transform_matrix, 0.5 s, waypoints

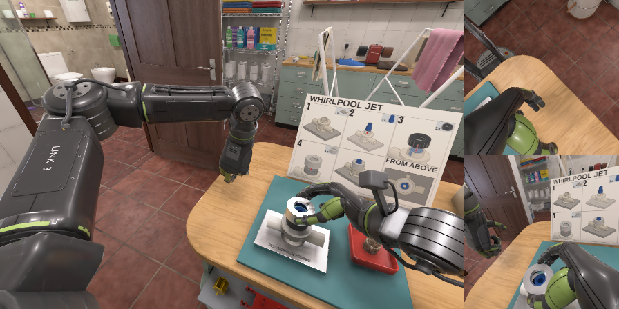R 445 73 134, -12 73 -67, 99 16 1, 53, tips 15 11 125, 24 79 125, 6 79 125, -10 42 56, -22 42 51. L 518 282 134, 69 12 -71, 72 -11 68, 66, tips 15 -6 124, 24 -88 126, 7 -88 126, -10 -41 66, -22 -39 60. Base. Camera 98 47 490, 71 43 -56, 52 -85 0
right matrix: -0.113 0.987 -0.115 0.445 0.662 0.162 0.732 0.073 0.741 0.006 -0.672 0.134; gripper: 0.053; thumb: 0.015 0.011 0.125; index: 0.024 0.079 0.125; middle: 0.006 0.079 0.125; ring: -0.010 0.042 0.056; little: -0.022 0.042 0.051
left matrix: -0.004 0.720 0.694 0.518 0.986 -0.113 0.123 0.282 0.168 0.685 -0.709 0.134; gripper: 0.066; thumb: 0.015 -0.006 0.124; index: 0.024 -0.088 0.126; middle: 0.007 -0.088 0.126; ring: -0.010 -0.041 0.066; little: -0.022 -0.039 0.060
base: 0.000 0.000 0.000

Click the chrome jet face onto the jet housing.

right matrix: -0.104 0.989 -0.102 0.444 0.662 0.145 0.735 0.071 0.742 0.009 -0.671 0.134; gripper: 0.038; thumb: 0.018 0.051 0.114; index: 0.022 0.058 0.121; middle: 0.005 0.059 0.119; ring: -0.011 0.042 0.056; little: -0.021 0.042 0.051
left matrix: -0.004 0.721 0.693 0.519 0.986 -0.113 0.124 0.281 0.168 0.683 -0.711 0.134; ring: -0.010 -0.041 0.065; little: -0.021 -0.039 0.059
base: 0.000 0.000 0.001
